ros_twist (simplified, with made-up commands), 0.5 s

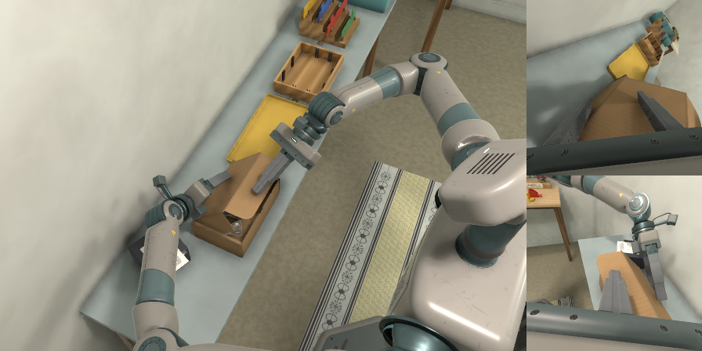R 530 -106 213, 30 77 -56, 93 -36 0, 0. L 677 -111 105, 4 -82 -58, -44 -53 73, 93. Camera 177 488 1242, 29 -50 -82, -87 -49 0

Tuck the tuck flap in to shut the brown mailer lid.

right_twist: {linear: {x: 0.008, y: -0.001, z: -0.076}, angular: {x: 0.16, y: -0.07, z: -0.15}}
right_gripper: {position: 0.000}
left_twist: {linear: {x: -0.003, y: 0.000, z: -0.002}, angular: {x: -0.01, y: -0.05, z: -0.05}}
left_gripper: {position: 0.093}
